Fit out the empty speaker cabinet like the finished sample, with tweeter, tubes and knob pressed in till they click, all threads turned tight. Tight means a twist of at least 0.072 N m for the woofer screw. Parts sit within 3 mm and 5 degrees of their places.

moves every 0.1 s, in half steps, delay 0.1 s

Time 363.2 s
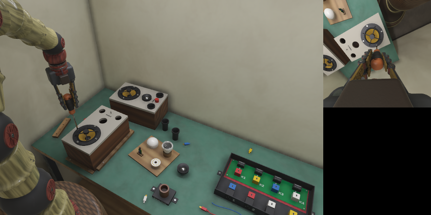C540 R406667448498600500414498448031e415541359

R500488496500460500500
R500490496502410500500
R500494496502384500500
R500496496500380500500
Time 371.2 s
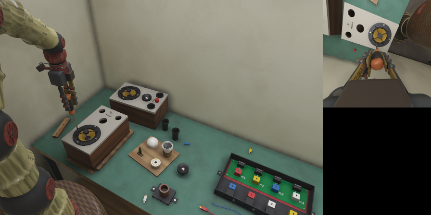C540 R406667448497600498474497403031e415540361

R500502496500628498500
R500500496500620498500
R500494496500576500500
R500490496500524500500
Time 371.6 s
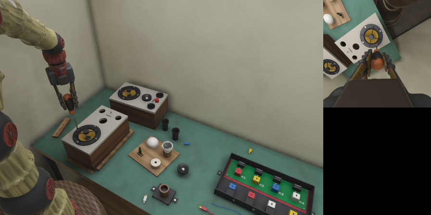C540 R406667448498600500411498455031e415540360

R500488496500458500500
R500492496502410500500
R500496496502386500500
R500496496500382500500
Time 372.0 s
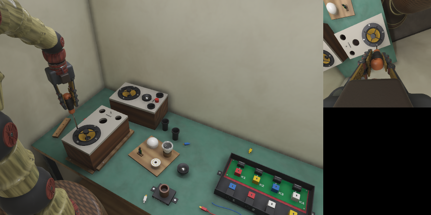C540 R406666447498600499441498419031e415540359

R500496496500380500500
R500496496500380500500
R500496496500380500500
R500496496500380500500
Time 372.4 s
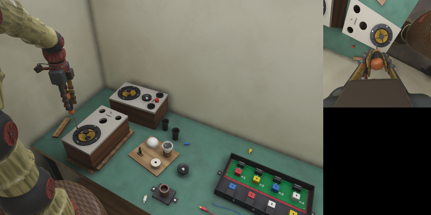C540 R406666447498600497512498401031e415540360

R500496496500380500500
R502496498500380500500
R502496498500382500500
R502496496500382502500
